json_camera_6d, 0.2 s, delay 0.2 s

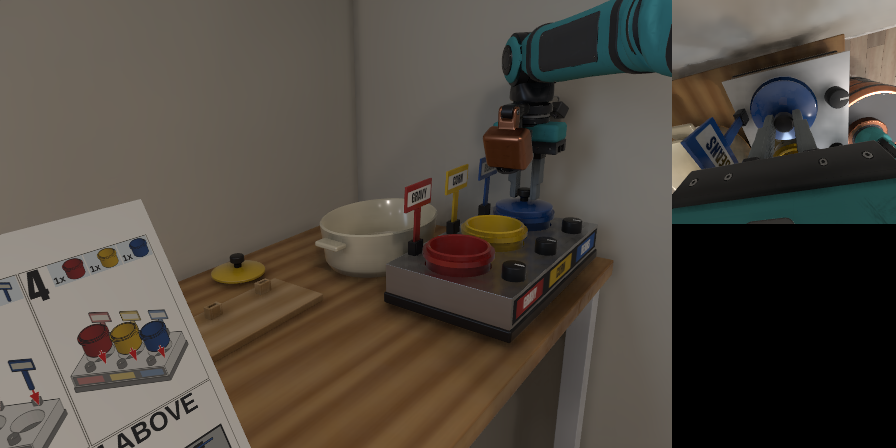R 333 -58 934, 5 95 32, 76 17 -63, 25. Camera 380, -4 -95 -31
{"arm": {"position": [0.333, -0.058, 0.934], "rotation": [0.651, -0.270, 0.709, 0.757, 0.172, -0.630], "gripper": 0.025}}

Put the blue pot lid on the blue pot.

{"arm": {"position": [0.334, -0.056, 0.933], "rotation": [0.651, -0.270, 0.709, 0.757, 0.171, -0.630], "gripper": 0.038}}
